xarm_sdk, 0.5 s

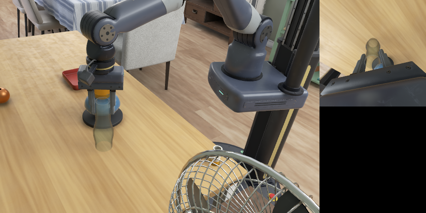R 619 266 901, -1 0 -100, 99 -14 -1, 40. Base. Camera 647 926 1346, -23 -81 -55, -97 22 8
arm.set_servo_cartesian([619.2, 265.7, 901.1, -179.7, -0.2, 81.9])
arm.set_gripper_position(313)
base.move(0.0, 0.0, 0.0)

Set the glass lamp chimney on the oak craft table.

arm.set_servo_cartesian([619.6, 265.6, 894.6, -179.7, -0.1, 81.2])
arm.set_gripper_position(273)
